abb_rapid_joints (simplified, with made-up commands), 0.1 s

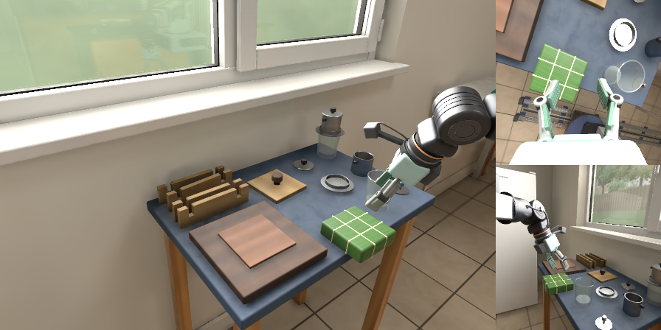R joints 50 86 56 50 -19 -67 20, 406 -537 110, -2 -45 -89, -91 -36 20, 64. Torso joints 620. Base. Camera 977 -241 492, -53 -70 -48, -80 60 2
MoveAbsJ [50.3,86.3,56.2,50.5,-19.2,-67.4,20.2], v10, fine, tool0;
g_MoveTo 64.0;
Set_torso [620.5];
Set_base [0.0,0.0,0.0];

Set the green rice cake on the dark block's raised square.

MoveAbsJ [43.1,80.9,24.2,18.5,-40.6,-56.2,20.6], v1500, fine, tool0;
Set_base [0.2,0.0,0.0];
